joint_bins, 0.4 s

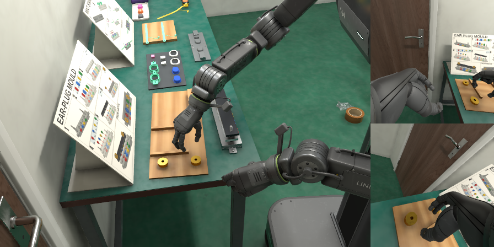R joints 35 13 -57 80 25 -55 17, 528 27 72, 0 0 -100, 81 59 0, 40, tips 13 13 104, 20 65 105, 5 66 105, -8 33 55, -18 32 50. L joints -23 41 -6 125 23 -39 72, 421 222 152, 29 -62 -73, -91 -42 0, 18, tips 12 -18 104, 13 -61 106, 5 -36 62, -9 -33 55, -18 -33 50. Torso joints 853. Base. Camera 494 777 812, 4 -75 -66, -100 1 -7

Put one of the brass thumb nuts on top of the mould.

132 126 118 113 152 146 95 127 128 128 128 128 128 128 128 128 128 128 128 128 128 128 128 128 128 128 128 128 128 128 58 128 128 128 128 128 128 128 128 128 128 128 128 128 128 128 128 128 128 128
